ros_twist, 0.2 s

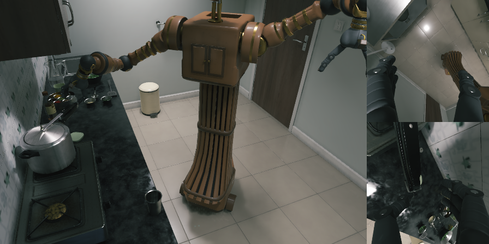R 535 -632 320, 21 -49 -85, 23 -82 53, 59, tips 0 -40 145, 23 37 146, 0 37 147, -23 37 146. L 424 601 627, 0 0 -100, 0 -100 0, 126, tips 0 76 145, 23 -74 147, 0 -74 147, -23 -74 147. Camera 1448 438 983, -76 -34 -55, -41 91 -1

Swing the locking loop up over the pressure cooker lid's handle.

right_twist: {linear: {x: 0.034, y: 0.009, z: 0.028}, angular: {x: 0.00, y: 0.00, z: 0.00}}
right_gripper: {position: 0.057}
right_thumb: {thumb_x: 0.000, thumb_y: 0.000, thumb_z: 0.000}
right_index: {index_x: 0.000, index_y: 0.000, index_z: 0.000}
right_middle: {middle_x: 0.000, middle_y: 0.000, middle_z: 0.000}
right_ring: {ring_x: 0.000, ring_y: 0.000, ring_z: 0.000}
left_twist: {linear: {x: 0.000, y: 0.000, z: 0.000}, angular: {x: 0.00, y: 0.00, z: 0.00}}
left_gripper: {position: 0.126}
left_thumb: {thumb_x: 0.000, thumb_y: 0.000, thumb_z: 0.000}
left_index: {index_x: 0.000, index_y: 0.000, index_z: 0.000}
left_middle: {middle_x: 0.000, middle_y: 0.000, middle_z: 0.000}
left_ring: {ring_x: 0.000, ring_y: 0.000, ring_z: 0.000}
